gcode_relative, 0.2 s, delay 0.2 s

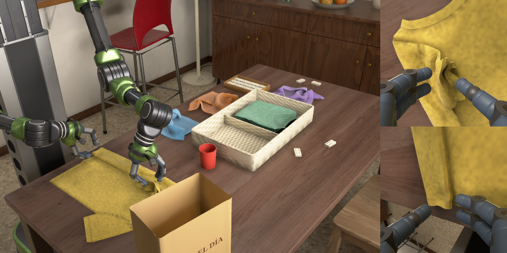R 285 6 58, 0 53 -85, 0 -85 -53, 31, tips 0 -25 145, 12 24 146, -12 24 146. L 599 19 64, 6 13 -99, -40 -90 -14, 31, tips 0 25 145, 12 -23 147, -12 -24 146. Base. Camera 1406 -639 864, -59 63 -51, 74 67 -4

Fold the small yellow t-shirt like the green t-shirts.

T1 G91 G1 X-0.6 Y0.1 Z1.2
T2 G91 G1 X0.2 Y-0.2 Z0.6 A0.0 B0.0 C0.0 S31.5
